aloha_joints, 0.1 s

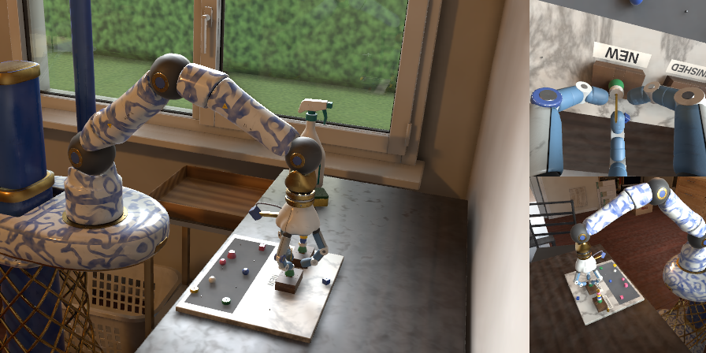R joints 12 41 8 76 -6 63 -78, 609 -71 59, 0 0 -100, 26 96 0, 26, tips 0 -21 132, 18 10 132, -18 10 132. Torso joints 535. Base. Camera 912 -1183 731, -30 88 -38, 94 35 6
[0.214, 0.724, 0.140, 1.323, -0.104, 1.102, -1.366, 0.18, 0.000, -0.021, 0.132, 0.018, 0.010, 0.132, -0.018, 0.010, 0.132, 0.535, 0.000, 0.000, 0.000]

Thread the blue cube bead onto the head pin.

[0.164, 0.810, 0.123, 1.156, -0.096, 1.181, -1.269, 0.18, 0.000, -0.021, 0.132, 0.019, 0.010, 0.132, -0.019, 0.010, 0.132, 0.535, 0.000, 0.000, 0.000]
